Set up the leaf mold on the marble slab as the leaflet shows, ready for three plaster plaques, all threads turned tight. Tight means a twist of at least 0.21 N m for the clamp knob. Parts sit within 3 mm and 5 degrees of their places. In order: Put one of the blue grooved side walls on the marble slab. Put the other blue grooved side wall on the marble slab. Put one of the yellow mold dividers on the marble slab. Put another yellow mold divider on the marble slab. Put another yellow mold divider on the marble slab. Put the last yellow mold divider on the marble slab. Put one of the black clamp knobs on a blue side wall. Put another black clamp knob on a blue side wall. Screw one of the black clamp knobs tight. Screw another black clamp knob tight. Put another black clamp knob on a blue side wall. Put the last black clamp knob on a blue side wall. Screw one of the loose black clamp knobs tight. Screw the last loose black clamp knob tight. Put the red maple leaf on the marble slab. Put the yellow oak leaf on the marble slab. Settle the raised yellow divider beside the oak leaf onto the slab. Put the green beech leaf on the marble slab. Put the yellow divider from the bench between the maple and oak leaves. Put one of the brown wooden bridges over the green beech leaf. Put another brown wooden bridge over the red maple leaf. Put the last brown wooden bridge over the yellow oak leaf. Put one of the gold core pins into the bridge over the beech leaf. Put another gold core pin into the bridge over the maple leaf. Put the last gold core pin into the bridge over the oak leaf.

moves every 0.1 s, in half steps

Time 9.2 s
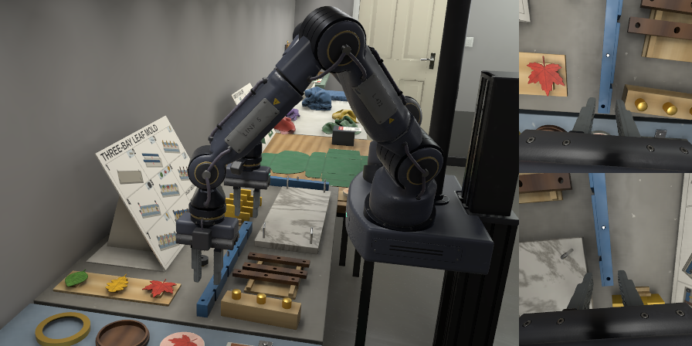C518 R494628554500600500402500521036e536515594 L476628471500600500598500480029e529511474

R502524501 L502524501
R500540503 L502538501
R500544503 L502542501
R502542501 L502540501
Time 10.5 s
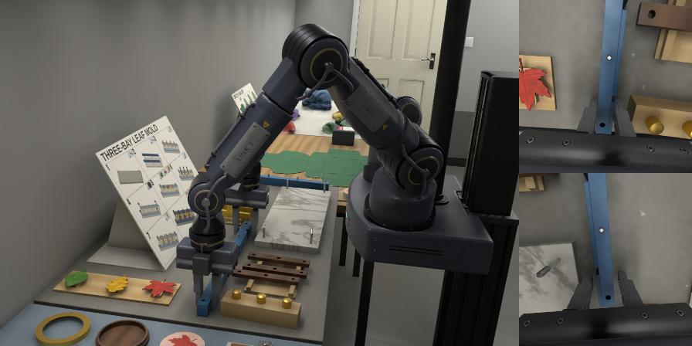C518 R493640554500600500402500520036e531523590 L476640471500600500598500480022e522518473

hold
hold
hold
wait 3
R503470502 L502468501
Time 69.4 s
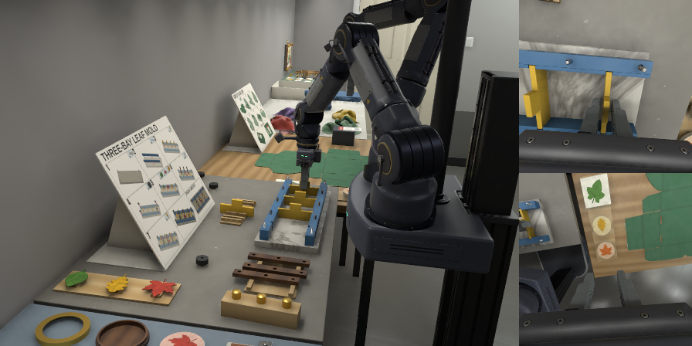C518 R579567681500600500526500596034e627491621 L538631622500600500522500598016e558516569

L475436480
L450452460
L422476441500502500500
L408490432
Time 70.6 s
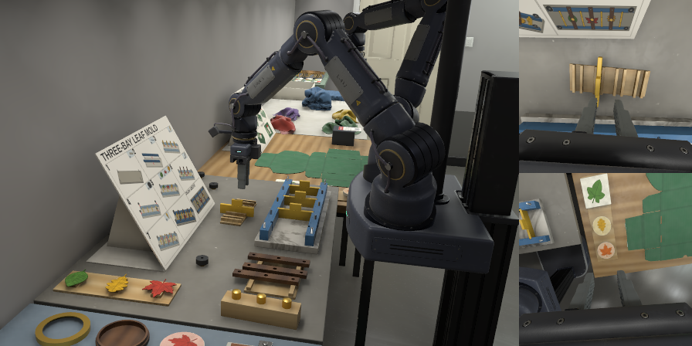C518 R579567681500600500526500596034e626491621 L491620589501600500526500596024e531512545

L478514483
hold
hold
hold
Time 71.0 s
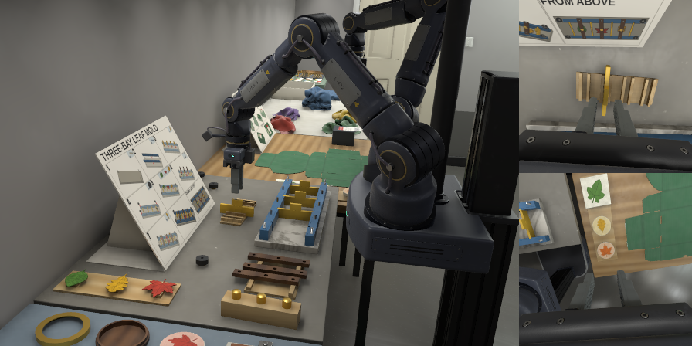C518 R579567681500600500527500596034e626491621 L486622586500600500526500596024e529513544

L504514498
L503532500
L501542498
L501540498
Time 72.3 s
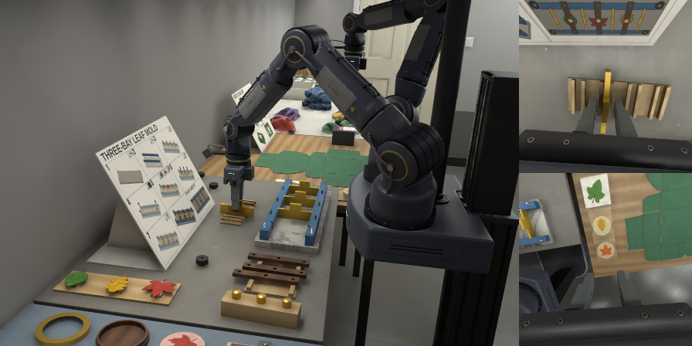C518 R579567681500600500526500596034e626491621 L487635586500600500527500596024e525520548

hold
hold
hold
hold
L502466497
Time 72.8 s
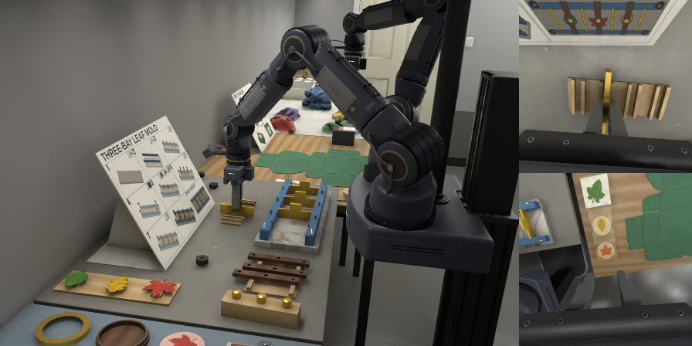C518 R579567681500600500526500596034e626491621 L487635587500600500527500596007e525520548

L504436495
L513416487
L527424473500498500500
L551442446
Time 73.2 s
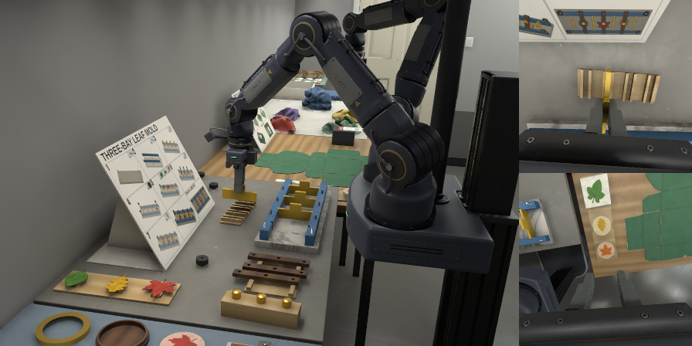C518 R579567681500600500526500596034e626491621 L489621584500600500527500596007e531510543

L572464422500496500500
L585484409e554442448
L586494408500496500500
R501498498 L590500406498496499500
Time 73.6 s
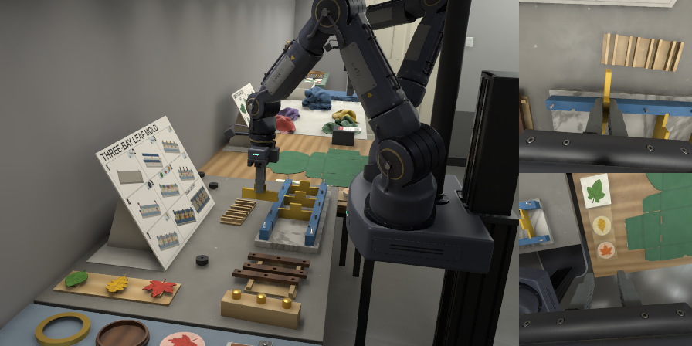C518 R579567681500600500526500596034e626491621 L502616570500600501525499597007e541498531

L586502408
L575508422498498499500
L558516436500498500500
L535528462500498500500
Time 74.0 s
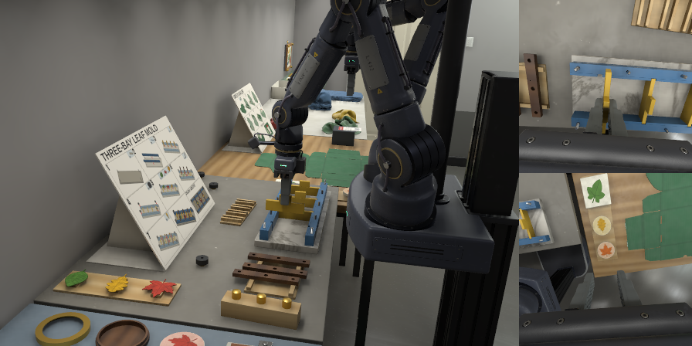C518 R579567681500600500526500596034e626491622 L519618551500600500523500597007e548493522

L520536478
L509526489
hold
hold
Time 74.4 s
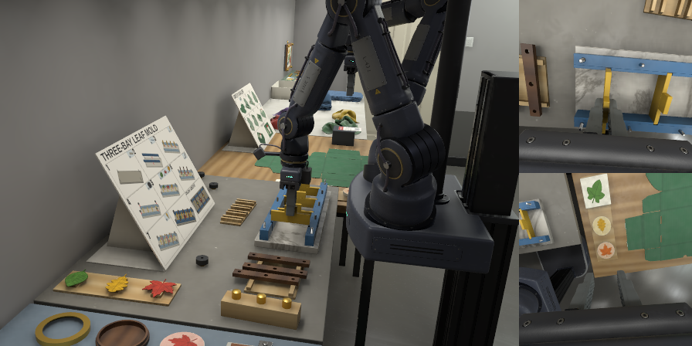C518 R579567681500600500526500596034e626491621 L522623548500600500522500598007e546494524

hold
L500500500
L500502500
L501504498
L501508498
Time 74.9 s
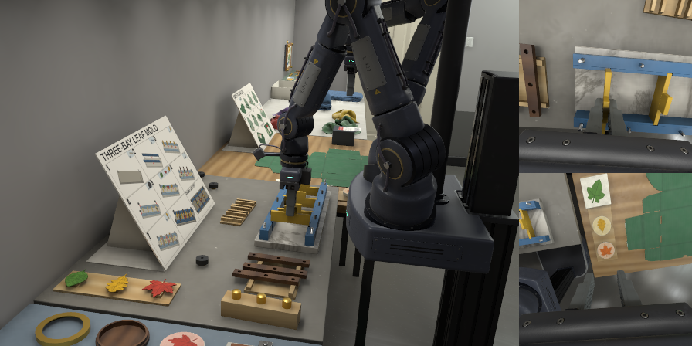C518 R579567681500600500526500596034e626491621 L522623549500600500522500598007e546494525

L502510497
L501510498
L501508498
L501510498
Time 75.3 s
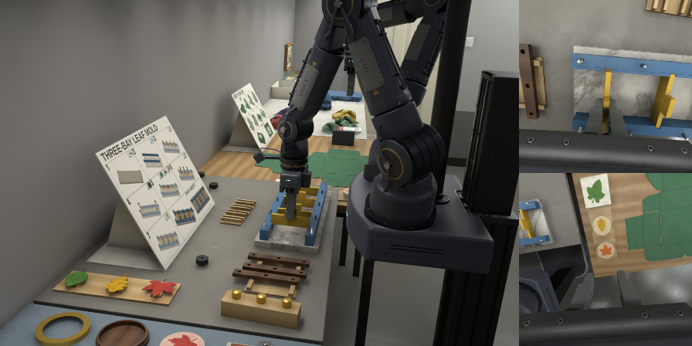C518 R579567681500600500526500596034e626491621 L522626549500600500522500598007e544495526

L501510498
L501510498
L501510498
L501510498
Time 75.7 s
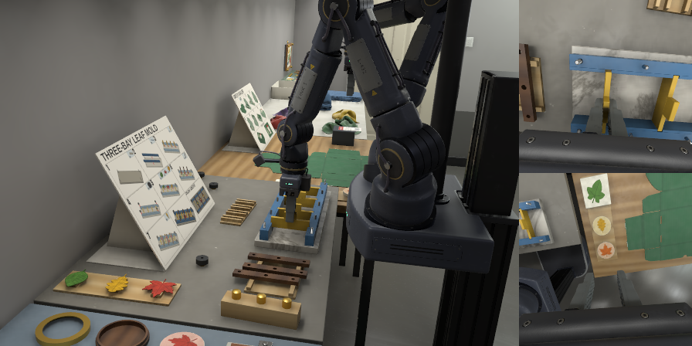C518 R579567681500600500526500596034e626491621 L522628549500600500522500598007e543497528

L502510497
L501508498
L501510498
L501510498
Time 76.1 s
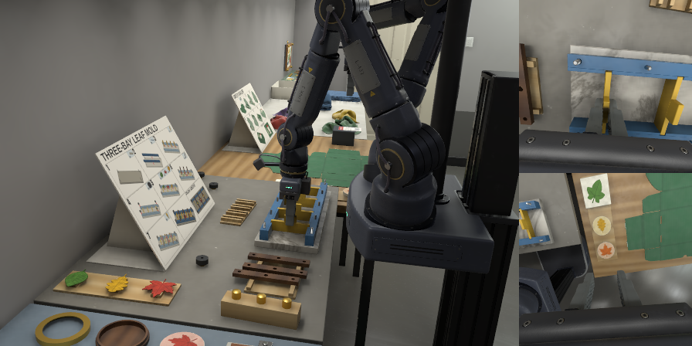C518 R579567681500600500526500596034e626491621 L522630549500600500522500598007e541498530

L501508498
hold
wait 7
L501500498500500500510
L501500498500500500509
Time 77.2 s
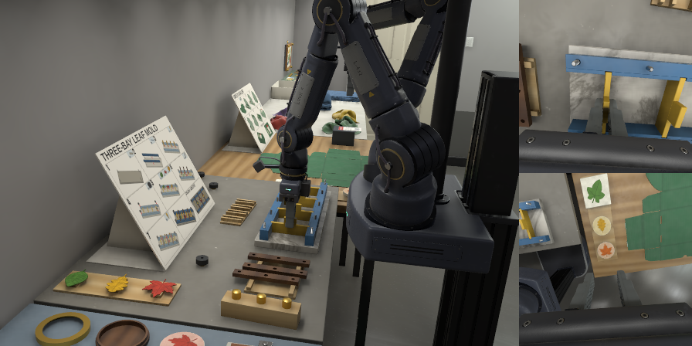C518 R579567681500600500526500596034e626491621 L522631549500600500522500598007e540499531

hold
hold
hold
hold
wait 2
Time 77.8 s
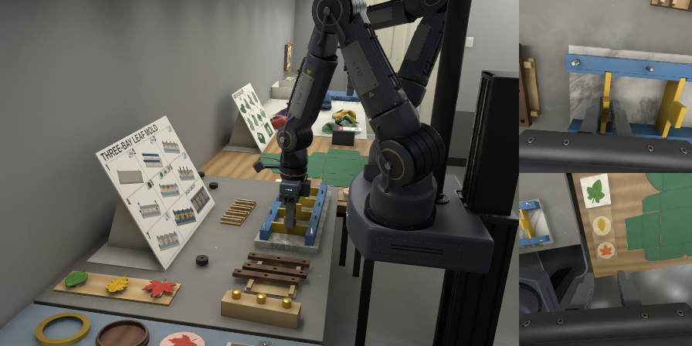C518 R579567681500600500526500596034e626491621 L522631549500600500522500598016e540499531

R477508487500494500510 L501468498
R449520477500486500500 L497442495500498500528
R419532467500478500500 L476438481500484500500
R399538460500474500500 L453454466500470500500
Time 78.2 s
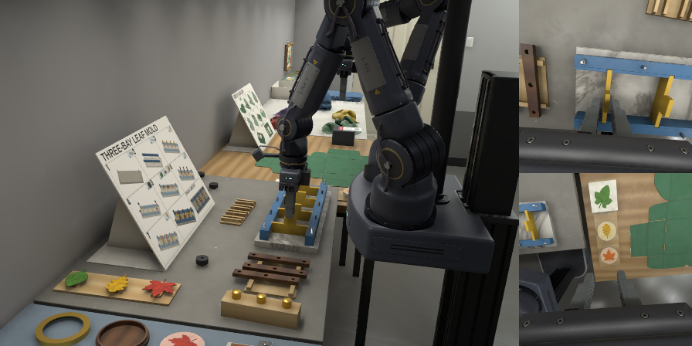C518 R570571678500600500518500598034e623491625 L520623547500600500518500598016e546494524

R385544455500472500500 L426474449500454500500
R384544454502472501500 L409490435500442500500
R388544455500472503500 L402500430500438500500
R388544455500470503500 L399500430500436500500
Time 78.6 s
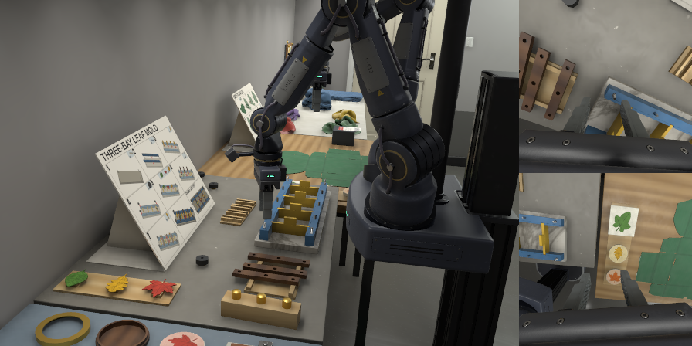C518 R546580669501600500498500600044e608490633 L502619536500600500481500598044e541495518

R390544456499472502500 L403500433500436500500
R387544456500472500500 L401498432499436502500
R388544455500472500500 L404500431499436502500
R388544455500470503500 L407504434499438502500
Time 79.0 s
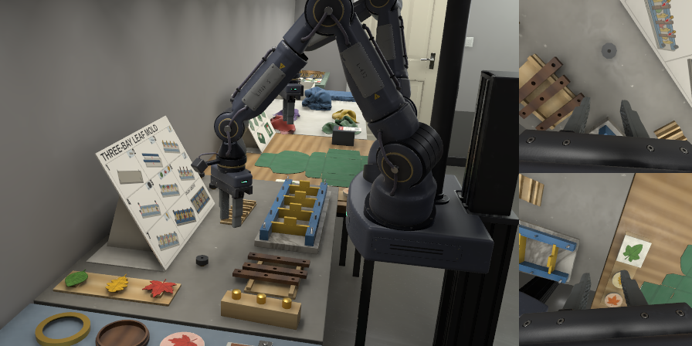C518 R523590661501600500478501598044e587493638 L482620523500600500440500580044e532500517

R385546455500470503500 L424516445500448500500
R387546456500470503500 L444530461500462500500
R388544457502472501500 L469542478499480502500
R388544457500472500500 L486544489
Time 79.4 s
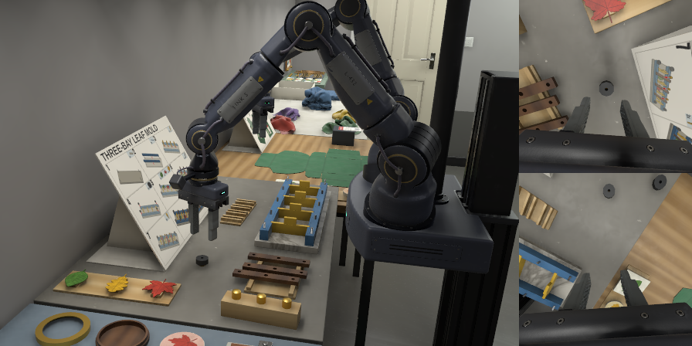C518 R502598653501600500460500592044e565500640 L470624515501600500420501560044e522508517

R390544456499472502500 L497528498
R391542457499472502500 L503508500502500501500
R388544457500470503500
R388544457500470503500
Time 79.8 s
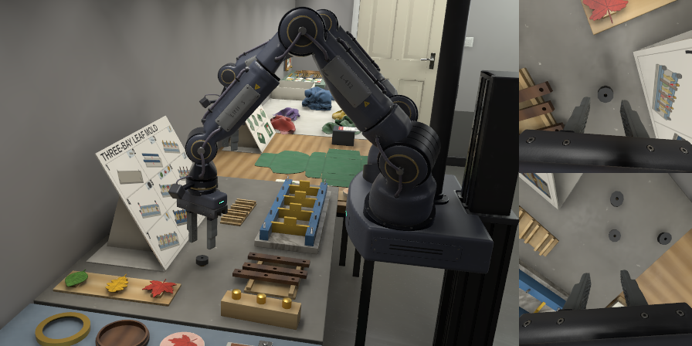C518 R475609643501600500440501580044e544514638 L469629514500600500419500559044e520510517

R388544457502472501500
R394544460502474501500
R412552466500476503500
R437556476499482502500
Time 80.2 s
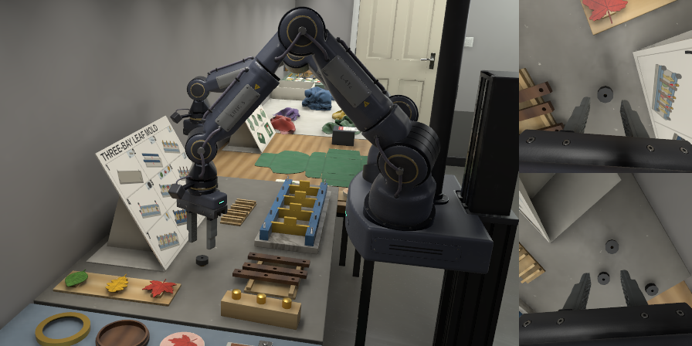C518 R454619635501600500426501568044e527533632 L469629514500600500419500559044e520510517

R463556486
R484550495502496501500
R496530499
R502510501
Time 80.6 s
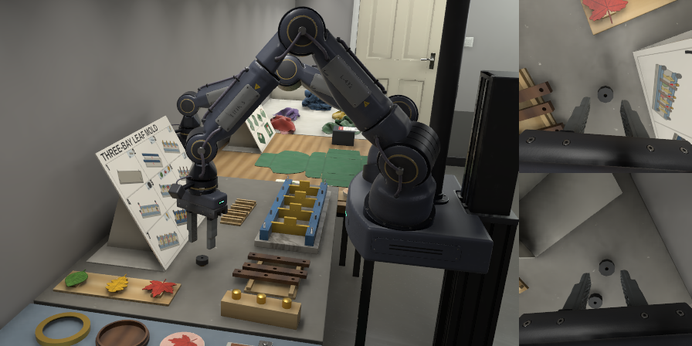C518 R448629633501600500423501564044e522544629 L469629514500600500419500559044e520510517

hold
hold
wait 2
R503498502
hold
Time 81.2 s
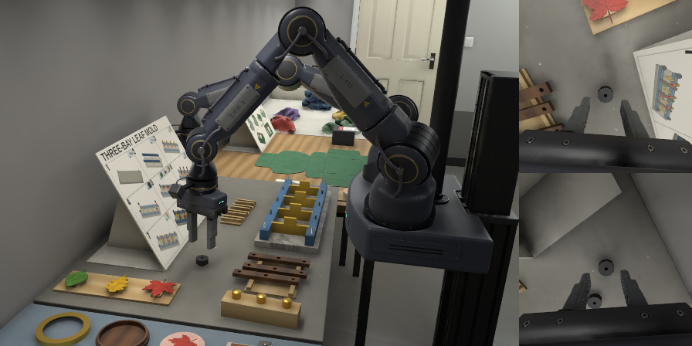C518 R448629633500600500423500564044e522544629 L469629514500600500419500559044e520510517

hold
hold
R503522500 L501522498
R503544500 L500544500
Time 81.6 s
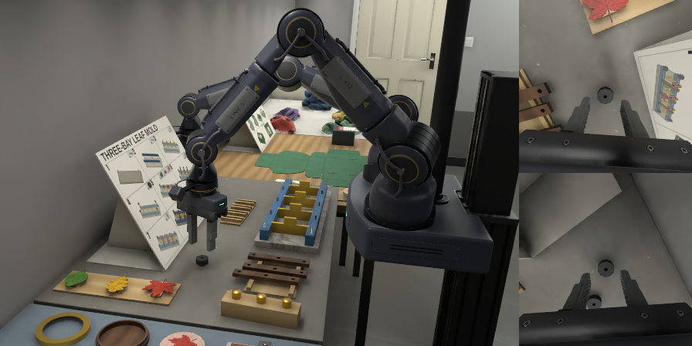C518 R448632634500600500423500564044e522545629 L469632514500600500419500559044e519511517

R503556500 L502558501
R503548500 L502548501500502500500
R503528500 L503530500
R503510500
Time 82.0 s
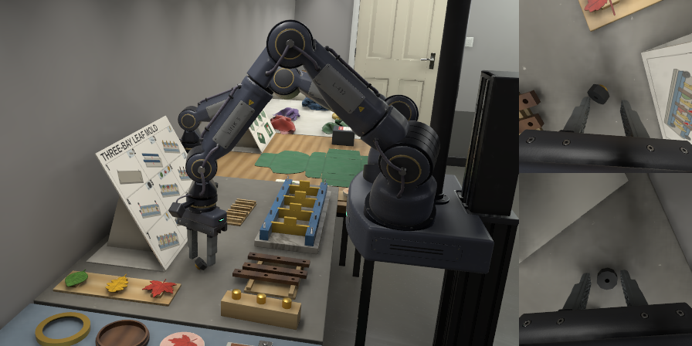C518 R448640634500600500423500564044e520550629 L469640514500600500420500560044e514517518

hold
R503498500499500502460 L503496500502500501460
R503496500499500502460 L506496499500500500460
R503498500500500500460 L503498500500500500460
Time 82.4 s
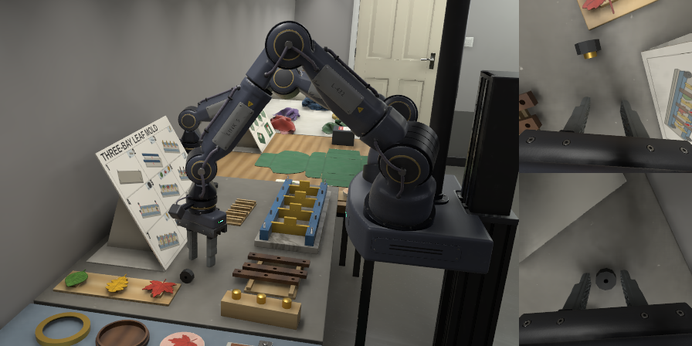C518 R448640634500600500423500564044e521550630 L469640514500600500420500560042e514517518

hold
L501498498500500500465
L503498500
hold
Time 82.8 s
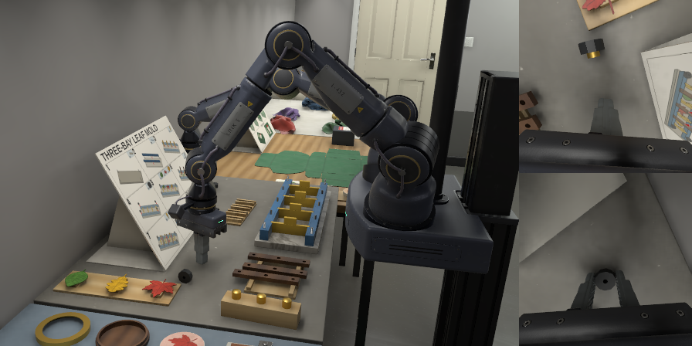C518 R448640634500600500423500564029e520550630 L469640514500600500420500560000e514517518

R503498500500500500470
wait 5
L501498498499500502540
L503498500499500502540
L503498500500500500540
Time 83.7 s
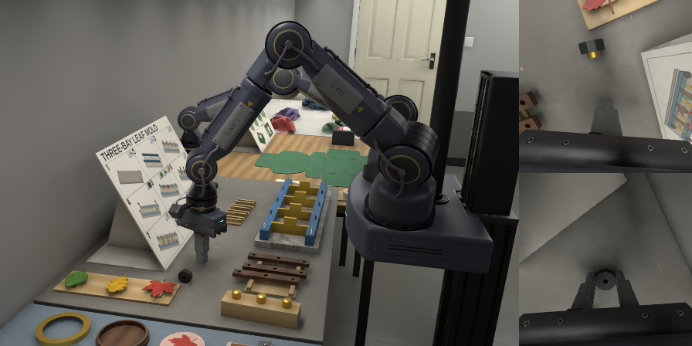C518 R448640634500600500423500564029e520550630 L469640514500600499420500560000e514517518

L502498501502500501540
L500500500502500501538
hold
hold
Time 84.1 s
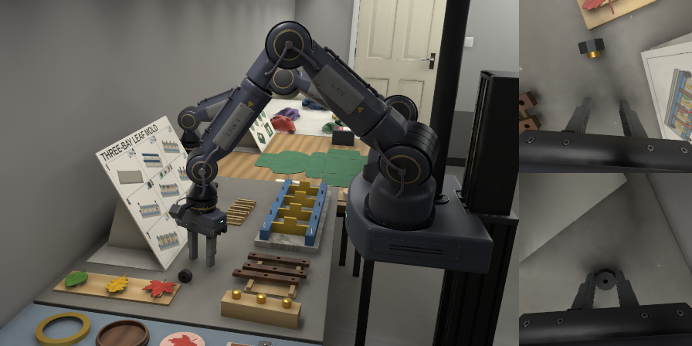C518 R448640634500600500423500564029e520550630 L469640514500600500420500560042e514517518

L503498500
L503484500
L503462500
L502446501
